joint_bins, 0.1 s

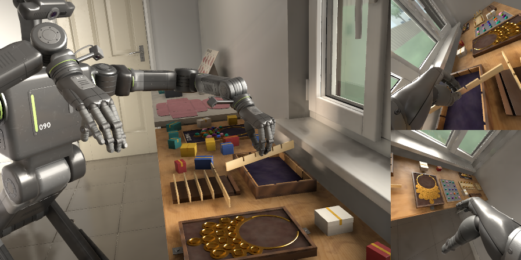R joints 103 40 -67 117 -112 101 -110, 486 -130 258, 0 0 -100, 100 0 0, 96, tips 15 -12 123, 21 106 124, 4 106 125, -13 107 122, -28 104 102. L joints 76 69 -69 96 76 -42 7, 590 352 90, 18 -7 -98, -92 34 -20, 0, tips 15 -41 124, 23 -55 125, 7 -55 125, -10 -43 56, -22 -42 51. Torso joints 190. Base. Camera 1087 -566 466, -60 75 -28, 79 61 -8

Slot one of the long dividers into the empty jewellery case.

128 128 128 128 128 128 128 255 128 128 128 128 128 128 128 128 128 128 128 128 128 128 128 123 125 133 134 93 113 172 0 128 128 128 128 128 128 128 128 128 128 128 128 128 128 128 128 128 128 128
